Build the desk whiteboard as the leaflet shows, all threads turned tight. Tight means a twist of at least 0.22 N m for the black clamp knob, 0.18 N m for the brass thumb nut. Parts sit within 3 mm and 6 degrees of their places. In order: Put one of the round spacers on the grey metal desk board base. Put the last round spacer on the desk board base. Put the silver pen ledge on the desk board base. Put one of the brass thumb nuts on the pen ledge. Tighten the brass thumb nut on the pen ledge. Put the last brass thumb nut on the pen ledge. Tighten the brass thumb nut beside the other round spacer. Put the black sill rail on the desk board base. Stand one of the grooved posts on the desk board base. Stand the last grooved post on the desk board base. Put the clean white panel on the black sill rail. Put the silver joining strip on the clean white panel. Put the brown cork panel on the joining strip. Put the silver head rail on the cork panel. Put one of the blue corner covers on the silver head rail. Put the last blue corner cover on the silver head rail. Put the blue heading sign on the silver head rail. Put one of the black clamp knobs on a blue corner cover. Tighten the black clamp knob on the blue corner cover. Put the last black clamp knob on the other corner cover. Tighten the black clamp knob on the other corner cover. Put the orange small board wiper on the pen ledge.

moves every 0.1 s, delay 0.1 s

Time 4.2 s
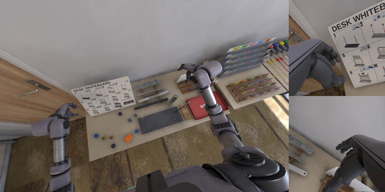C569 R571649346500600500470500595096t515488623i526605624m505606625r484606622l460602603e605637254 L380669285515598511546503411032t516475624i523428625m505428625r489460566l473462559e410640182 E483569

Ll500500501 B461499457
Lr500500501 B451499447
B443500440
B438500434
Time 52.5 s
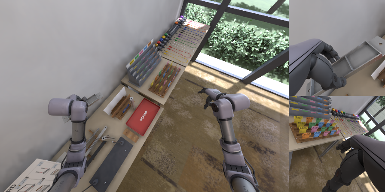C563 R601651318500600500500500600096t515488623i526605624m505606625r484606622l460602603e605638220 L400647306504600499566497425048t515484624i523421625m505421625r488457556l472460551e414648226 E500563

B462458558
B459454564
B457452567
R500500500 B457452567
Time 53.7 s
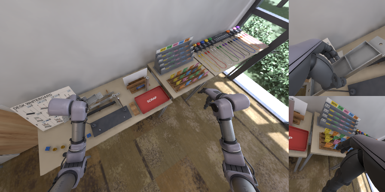C563 R601651318500600500500500600096t515488623i526605624m505606625r484606622l460602603e605638221 L401647305504600499566497425048t515484624i523421625m505421625r488457556l472460551e415648224 E500563

hold
hold
hold
hold
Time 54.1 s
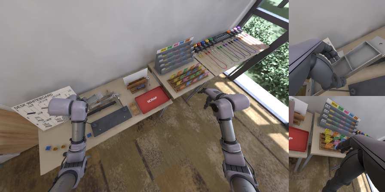C563 R601651318500600500500500600096t515488623i526605624m505606625r484606622l460602603e606638220 L401647305503600499566497425048t515484624i523421625m505421625r488457556l472460551e415648223 E500563

hold
L505500494500501500500
L511500486501502501500
L521500475501503501500
L529500466501504501500
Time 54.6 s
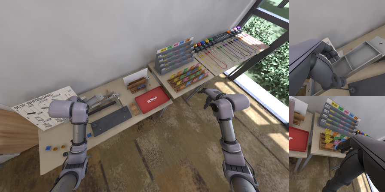C563 R601651318500600500500500600096t515488623i526605624m505606625r484606622l460602603e606638220 L403647303503600499565498424048t515484624i523421625m505421625r488457556l472460551e418649221 E500563

L532503465501505501500
L532508468501506502500
L528517479501505502500
L522524492501503501500
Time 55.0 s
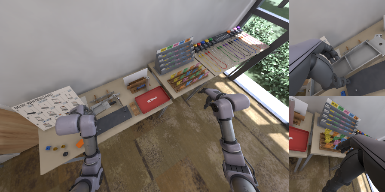C563 R601651318500600500500500600096t515488623i526605624m505606625r484606622l460602603e606638221 L418649287500600502558501419048t515484624i523421625m505421625r488457556l472460551e446656206 E500563

L514524502500502500500
L509522507500501500500
L505521510501501500500
L505525511
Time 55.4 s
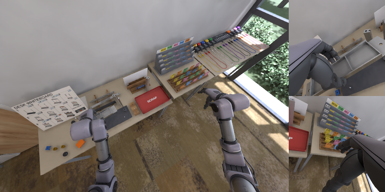C563 R601651318500600500500500600096t515488623i526605624m505606625r484606622l460602603e606638221 L423659288499600502556502417048t515484624i523421625m505421625r488457556l472460551e455655202 E500563

L506535512500501500500
L506545513501502501500
L505551510
L502552505501502501500
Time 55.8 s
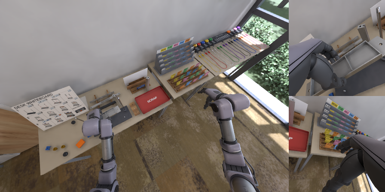C563 R601651318500600500500500600096t515488623i526605624m505606625r484606622l460602603e606638220 L425674293499600503554503416048t515484624i523421625m505421625r488457556l472460551e457655197 E500563

L501551502
L500553500501501500500
L500552499502502500500t501470493i499514498m500514497
L500552499
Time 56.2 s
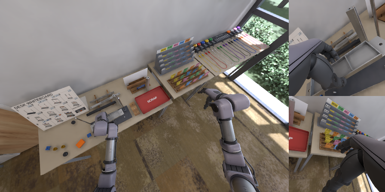C563 R601651318500600500500500600096t515488623i526605624m505606625r484606622l460602603e606638221 L426697294498600503552504415048t515484624i523421625m505421625r488457556l472460551e454655192 E500563

L500548500501501501500
L500544501501501501500
L499533500501501500500
L499521499t504471493i499514498m500516496
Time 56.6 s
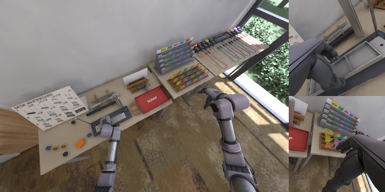C563 R601651318500600500500500600096t515488623i526605624m505606625r484606622l460602603e606638220 L427719294497600505550505414048t513484624i523421625m505421626r488457556l472460551e451655192 E500563

L500509500
hold
hold
hold
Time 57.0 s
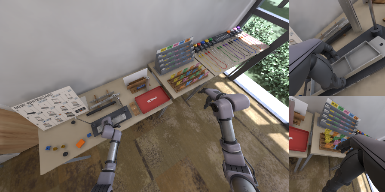C563 R601651318500600500500500600096t515488623i526605624m505606625r484606622l460602603e606638220 L426724294498600505550506414048t514484624i523421625m505421626r488457556l472460551e450655193 E500563

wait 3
L499500501
Lt504470493i499514498m500515496
hold
hold
L501502500500500501500
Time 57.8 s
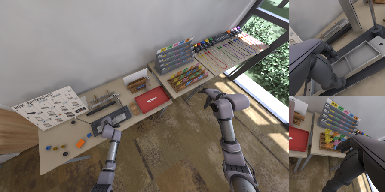C563 R601651318500600500500500600096t515488623i526605624m505606625r484606622l460602603e606638220 L426724295498600505550506414048t514484624i523421625m505421626r488457556l472460551e450655193 E500563

L501505500499500502500
L501507499
L500508500
L500509500
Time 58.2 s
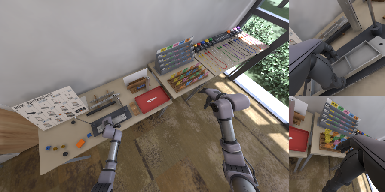C563 R601651318500600500500500600096t515488623i526605624m505606625r484606622l460602603e606638220 L426726294496600504550506414048t514484624i523421625m505421626r488457556l472460551e451655194 E500563

L500508500
L500507500
L500506500
L500503500
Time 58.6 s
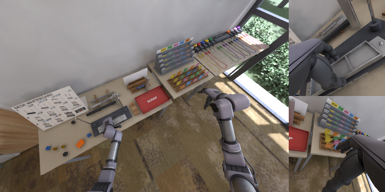C563 R601651318500600500500500600096t515488623i526605624m505606625r484606622l460602603e606638220 L426730294496600504550506413048t514484624i523421625m505421626r488457556l472460551e450655196 E500563

L500501500
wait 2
Lt503477496i499511499m500511498
Lt501492499i500504500m500504499
Lt500501500i500499500m500499500
hold
Li500499500m500499500
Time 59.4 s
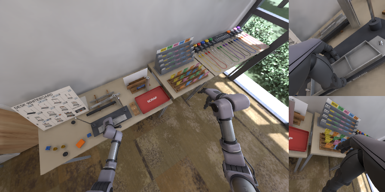C563 R601651318500600500500500600096t515488623i526605624m505606625r484606622l460602603e606638220 L426731294496600504550506414051t515486624i523420626m505420626r488457556l472460551e450655196 E500563

Lt500501500i500499500
Lt500502500i500497500m500497500
Lt500507500i501494500m500493500r500501503l500501502
Lt500507500i501493500m500493500r500501505l500501504
Li500496500m500497500r500501505l500501504
L500499500t501501500i500499500r500501505l500501505
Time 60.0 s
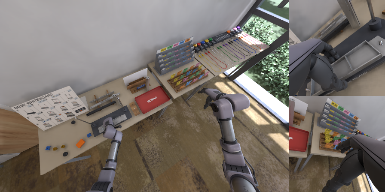C563 R601651318500600500500500600096t515488623i526605624m505606625r484606622l460602603e606638220 L426731294496600504550506414064t514492624i524414626m505413626r488458558l472460553e450655196 E500563

L499493499i500501500r500501505
L498486498500499500500t500498500m500502500r500501505l500501504
L492482492500497500500t500495500i500504500m500505500r500501503l500501502
L485483483500495500500t500492500i499507500m500508500
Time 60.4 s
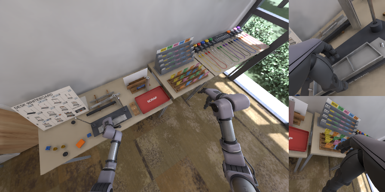C563 R601651318500600500500500600096t515488623i526605624m505606625r484606622l460602603e606638220 L426728294496600505550506414065t515493624i524413626m505413626r489459565l473462558e450655194 E500563

L476490473499493500500t500490500i499510500m500510500
L468496466499491499500t500496500i499506500m500506500
L464497464499490499500t500497500i500505500m500505500
L462498464499490499500t500497500i500504500
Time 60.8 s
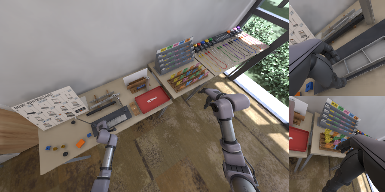C563 R601651318500600500500500600096t515488623i526605624m505606625r484606622l460602603e606638220 L416723283496600503559505419046t515484624i523422626m505423626r489460566l473462559e444654184 E500563

L458498467499490499500t500498500i500502500m500502499
L455498471499491500500t501489498i500506499m500506498r500500498l500500498
L453498476500493500500t500499500i500501500m500500499r500500499l500501500
L452499479500494499500m500499500r500500501l500500501
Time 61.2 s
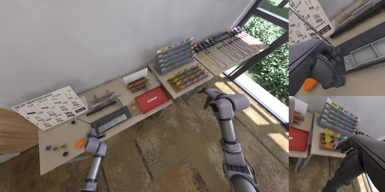C563 R601651318500600500500500600096t515488623i526605624m505606625r484606622l460602603e606638220 L398722268498600502570503429039t515480624i523426625m505427625r489460566l473462559e428649173 E500563

L451499482499494500500i500498500m500497501r500500501l500500501
L449499484499494500500
L450499486500495500500
L449499485500496500500
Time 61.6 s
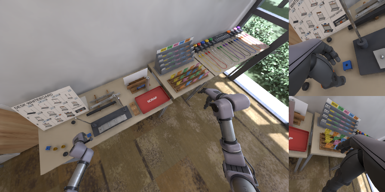C563 R601651318500600500500500600096t515488623i526605624m505606625r484606622l460602603e606638220 L376721260499600501577502436040t515481624i523426625m505426625r489460566l473462559e408640170 E500563

L449499485500495500500
L449499485499495500500
L450499485499495500500
L451498485500495500500
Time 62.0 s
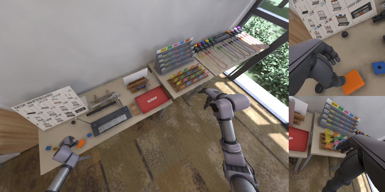C563 R601651318500600500500500600096t515488623i526605624m505606625r484606622l460602603e606638220 L354721253499600501581501441040t515481624i523426625m505426625r489460566l473462559e393630171 E500563

L451499485500495500500
L454499486500496500500
L465499490500497500500
L479499493500498500500
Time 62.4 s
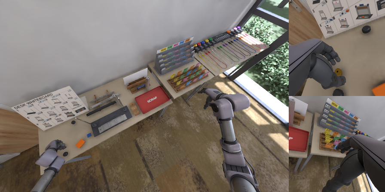C563 R601651318500600500500500600096t515488623i526605624m505606625r484606622l460602603e606638220 L332720247500600501585500447040t515481624i523426625m505426625r489460566l473462559e385624175 E500563

L490500497
hold
hold
hold
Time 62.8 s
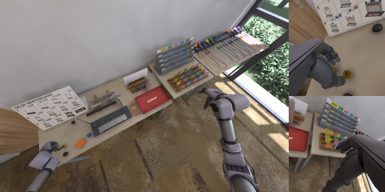C563 R601651318500600500500500600096t515488623i526605624m505606625r484606622l460602603e606638220 L326720245500600501586500449040t515481624i523426625m505426625r489460566l473462559e383623177 E500563

L501508500
L500516500
L500522500499499500500
L500523500
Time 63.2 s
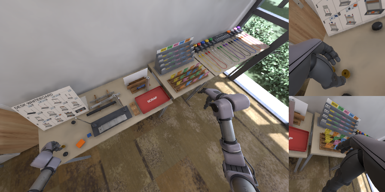C563 R601651318500600500500500600096t515488623i526605624m505606625r484606622l460602603e606638220 L327724245500600501586500449040t515481624i523426625m505426625r489460566l473462559e386627178 E500563

L501520501
L501514500
L500507500
hold
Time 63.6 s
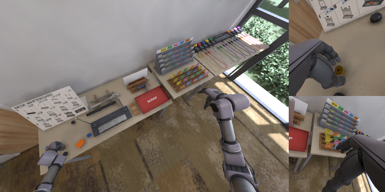C563 R601651318500600500500500600096t515488623i526605624m505606625r484606622l460602603e606638220 L327732245500600500586500449040t515481624i523426625m505426625r489460566l473462559e392635185 E500563

hold
Lt500497500i500501500m500502500
Lt500494500i500504500m500505500
Lt500494500
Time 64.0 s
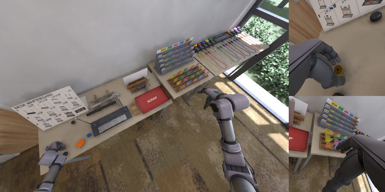C563 R601651318500600500500500600096t515488623i526605624m505606625r484606622l460602603e606638220 L327733245500600500586500449038t515480625i523426625m505427625r489460566l473462559e392635185 E500563

Lt500495500i500504500m500505500
Lt500495500i500504500m500505500
Lt500496500i500504500m500505500
Lt500495500i500504500m500505500
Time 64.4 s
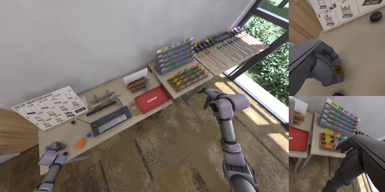C563 R601651318500600500500500600096t515488623i526605624m505606625r484606622l460602603e606638220 L327732245500600500586500449025t515473625i522432625m505433625r489460566l473462559e392635185 E500563

Lt500495500i500504500m500505500
Lt500501500i500504500m500501500
Li500504500m500500499
Li500505500
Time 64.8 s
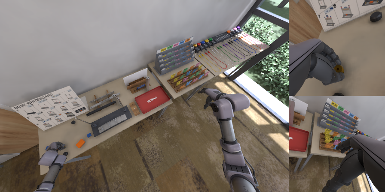C563 R601651318500600500500500600096t515488623i526605624m505606625r484606622l460602603e606638220 L327732245500600500586500449021t515472625i522436625m505436626r489460566l473462559e392635185 E500563

Lt500496499i500499500m500501499
Lt501485496i500503498m500506498r500500498l500500499
Lt502480494i500506497m500508497r500500497l500500497
Lt501485496m500508498r500500497
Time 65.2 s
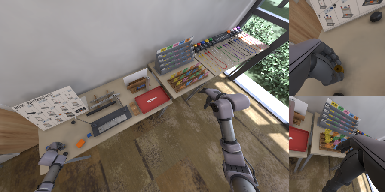C563 R601651318500600500500500600096t515488623i526605624m505606625r484606622l460602603e606638220 L327732245500600500586500449019t515470624i522437625m505436625r489460565l473462559e392635185 E500563

L500497500t502484495i499509498m500509497r500500497l500500497
L500492500t502481494i499510497m500511496r500500497l500500498
L499486500r500500497l500500498
L499482500t502480494r500500497l500500498
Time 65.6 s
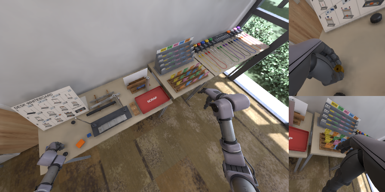C563 R601651318500600500500500600096t515488623i526605624m505606625r484606622l460602603e606638220 L327730245500600500586500449017t515470624i522438625m505437625r489460561l473462555e391633184 E500563

L500483500t502479493r500499497l500499498
L500488500t502477492i499510497m500512495r500499497l500499498
L500494500t503475491i499512496m500513494l500499498
Lt503473490i499513496m500514494r500499498
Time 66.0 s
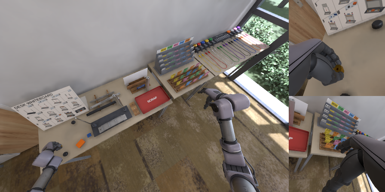C563 R601651318500600500500500600096t515488623i526605624m505606625r484606622l460602603e606638220 L327724245500600500586500449017t515469624i522438625m505437625r488459557l473462553e386628179 E500563

Ll500499499
Lr500498499l500499499
L502499500i499513495l500499499
L508497501500496500500
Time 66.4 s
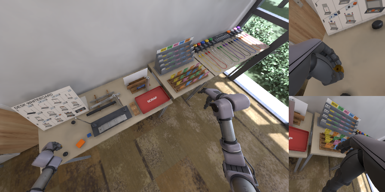C563 R601651318500600500500500600096t515488623i526605624m505606625r484606622l460602603e606638220 L327724245500600500586500449017t515469624i522438625m505437625r488457556l472460551e386627179 E500563

L516495502500492500500
L527494503500487500500
L535492503500483500500
L538490504500481500500
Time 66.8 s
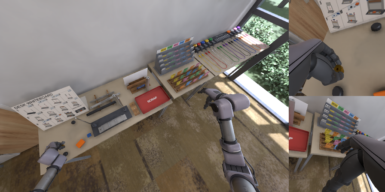C563 R601651318500600500500500600096t515488623i526605624m505606625r484606622l460602603e606638220 L336721246500600500593500463017t514469624i522438625m505437625r488457556l472460551e387627176 E500563

L537489504500481500500
L537490504500482500500
L538490504500482499500
L538490505500481499500
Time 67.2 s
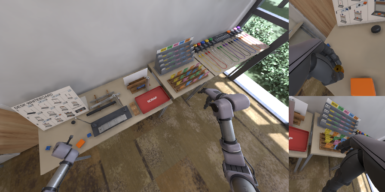C563 R601651318500600500500500600096t515488623i526605624m505606625r484606622l460602603e606638220 L352717248499600501600501491017t514469624i522438625m505437625r488457556l472460551e393631173 E500563

L536491505499481500500
L535493506499481500500
L533494508500482499500
L530496511500482499500
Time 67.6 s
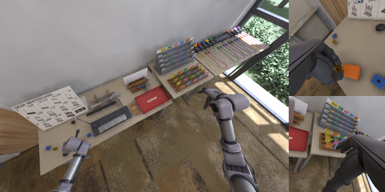C563 R601651318500600500500500600096t515488623i526605624m505606625r484606622l460602603e606638220 L368713250499600500598500520017t514469624i522438625m505437625r488457556l472460551e404640176 E500563

L526498512499481500500
L524500514499481500500
L522502515499482500500
L521503517499481500500
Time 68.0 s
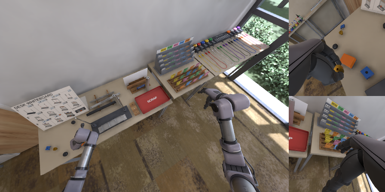C563 R601651318500600500500500600096t515488623i526605624m505606625r484606622l460602603e606638220 L379712255500600500588500547017t514469624i522438625m505437625r488457556l472460551e417649186 E500563

L519504518500482499500t505473489m500514493
L517505519500482499500
L516506519499481500500
L515506521499481500500
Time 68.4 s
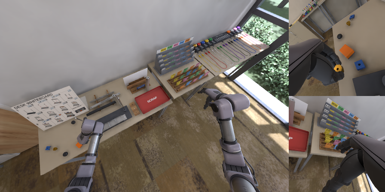C563 R601651318500600500500500600096t515488623i526605624m505606625r484606622l460602603e606638221 L388714263500600499572500570016t516469624i522438625m505437625r488457556l472460551e425653201 E500563

L514507521500482500500
L513507520500482500500t502474490
L514507520500482500500
L514507521499482500500
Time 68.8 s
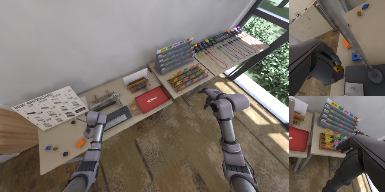C563 R601651318500600500500500600096t515488623i526605624m505606625r484606622l460602603e606638220 L394717272500600499549501587016t517469624i522438625m505438624r488457556l472460551e430653217 E500563

L513508520499482500500
L509510514500487499500
L505512507501493499500
L502509502
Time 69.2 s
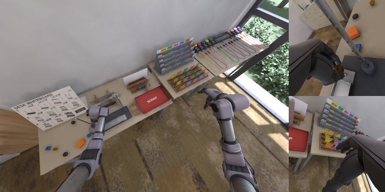C563 R601651318500600500500500600096t515488623i526605624m505606625r484606622l460602603e606638220 L399721280501600498528501596017t516469624i522438625m505438624r488457556l472460551e432649232 E500563

hold
Lt501474490
hold
hold
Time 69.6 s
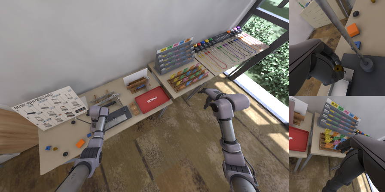C563 R601651318500600500500500600096t515488623i526605624m505606625r484606622l460602603e606638220 L399723280501600499527501596017t515469624i522438625m505437625r488457556l472460551e432649233 E500563

hold
L499501500499500501500
L499502499
hold
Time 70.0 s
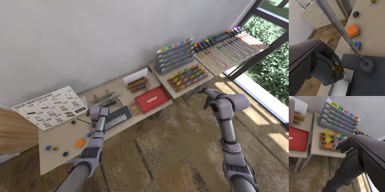C563 R601651318500600500500500600096t515488623i526605624m505606625r484606622l460602603e606638220 L399723280500600498527502596017t515469624i522438625m505437625r488457556l472460551e432649234 E500563

L499501499
hold
L500500500
hold
hold
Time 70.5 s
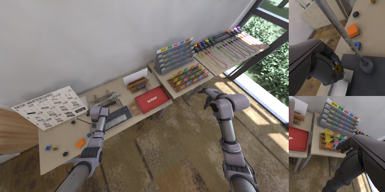C563 R601651318500600500500500600096t515488623i526605624m505606625r484606622l460602603e606638220 L399724280500600498527502596017t515469624i522438625m505437625r488457556l472460551e432649234 E500563

L500502500
L500505500501500500500
L500506500
L500505500
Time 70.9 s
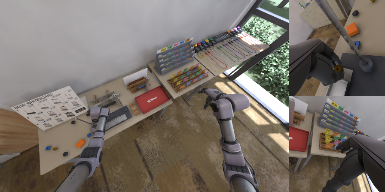C563 R601651318500600500500500600096t515488623i526605624m505606625r484606622l460602603e606638220 L399725280500600499527501596017t515469624i522438625m505437625r488457556l472460551e432649234 E500563

L500502501500500501500
hold
hold
hold
L500502500t502476492i499512496
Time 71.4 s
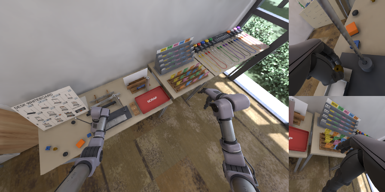C563 R601651318500600500500500600096t515488623i526605624m505606625r484606622l460602603e606638220 L399726280499600499527501596017t515469624i522438625m505437625r488457556l472460551e433648235 E500563

L500504499t501483495i499509498m500510496
L501503500501500500500t500494498i500503499m500504498
L501500500501504500500t500499500i500500499m500500501
L501500500501523499500i500500499m500501500
